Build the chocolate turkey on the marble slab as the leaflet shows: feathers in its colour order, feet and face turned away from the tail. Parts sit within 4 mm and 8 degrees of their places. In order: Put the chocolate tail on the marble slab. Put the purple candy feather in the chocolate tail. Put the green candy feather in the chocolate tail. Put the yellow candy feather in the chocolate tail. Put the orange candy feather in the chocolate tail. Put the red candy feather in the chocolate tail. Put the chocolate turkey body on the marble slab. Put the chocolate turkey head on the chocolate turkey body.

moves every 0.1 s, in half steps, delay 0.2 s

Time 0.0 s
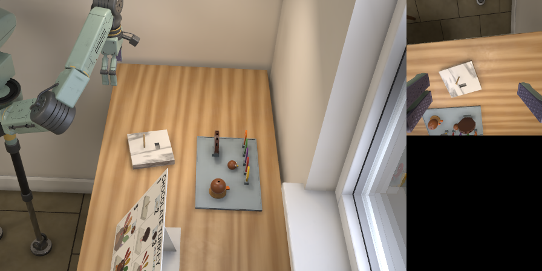C544 R445782606502600497512502599120e413762534

hold
R500494500
R500480500e500482500
R500464500e500464500
R500454500e500454500
R500458500e500458500
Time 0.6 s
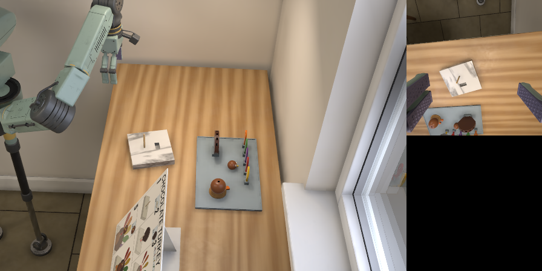C544 R445780606502600497512502599120e413761534

R500470500e500466498
hold
hold
hold
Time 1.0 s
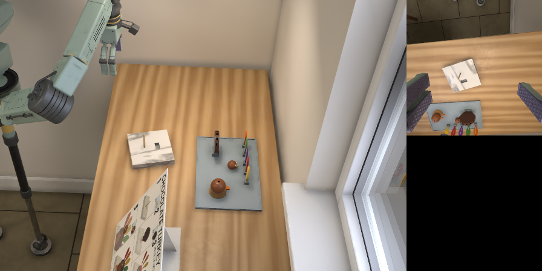C544 R445771606502600497512502599120e413753534

hold
hold
B502501502
B509506511
B521514527
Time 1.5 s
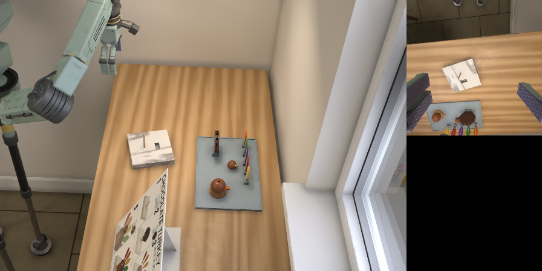C544 R445772606502600497512502599120e413752534

B534524544
B543530555
B548534561
B547534561
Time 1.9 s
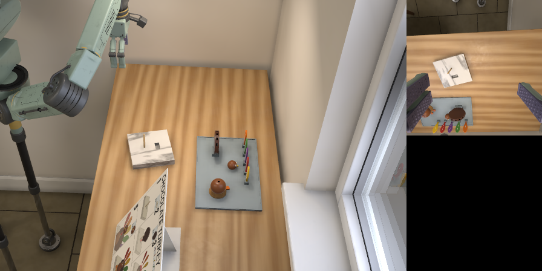C544 R453771618503600498505502600120e426752544

B542531555
B533524543
B520514526
hold
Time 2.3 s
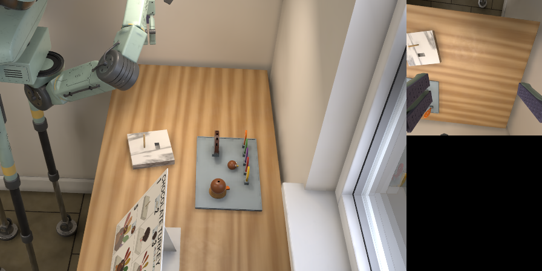C544 R471772651503600498488503599120e456752574

hold
hold
hold
hold
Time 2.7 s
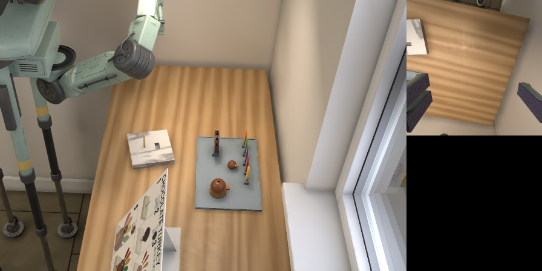C544 R474772661503600498483503599120e463752583

hold
hold
E496500
E476497
E444494
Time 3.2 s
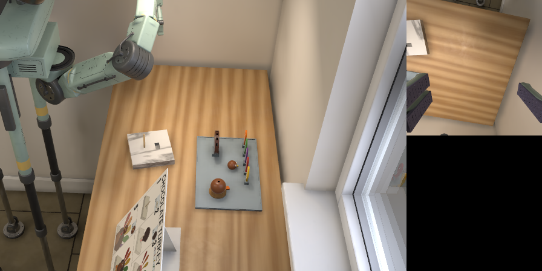C544 R474772660503600498483502599120e463752582

E410490
E388488
E385487
E402489
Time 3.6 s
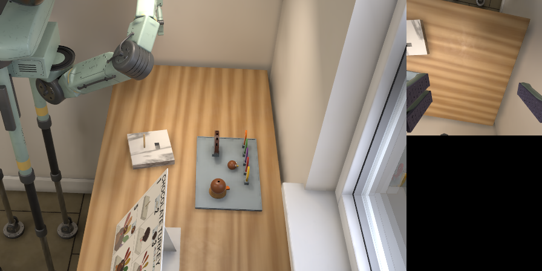C544 R474772661503600498483502599120e463752582

E434492
hold
hold
hold
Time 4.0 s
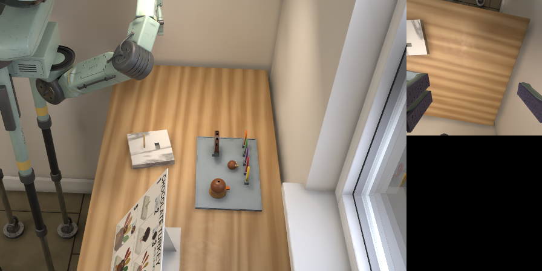C544 R474772661503600498483502599120e463752582

hold
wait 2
R500508496503504507460
R501518491508508514460
R503530486512514521460
